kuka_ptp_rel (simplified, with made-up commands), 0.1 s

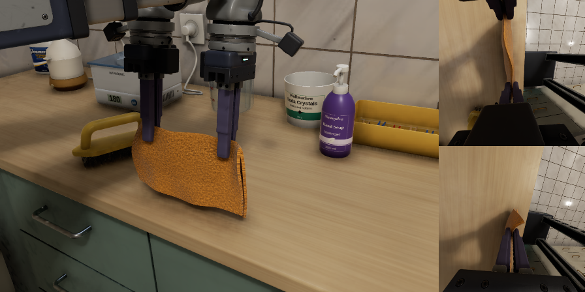R joints 15 37 50 -3 -100 -110, 478 -296 113, -18 -1 -98, -98 -8 18, 5. L joints -36 68 96 6 -98 -49, 467 -161 113, -18 -1 -98, -98 -9 18, 5. Torso joints 738. Camera 49 -584 368, 74 51 -44, 55 -83 -4

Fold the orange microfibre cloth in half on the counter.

R: PTP_REL {A1 0.33, A2 -6.3, A3 -6.5, A4 -0.87, A5 -1.94, A6 0.44}
R: GRIP(0.0)
L: PTP_REL {A1 -0.79, A2 -4.0, A3 -4.2, A4 1.37, A5 -1.54, A6 0.10}
L: GRIP(0.0)
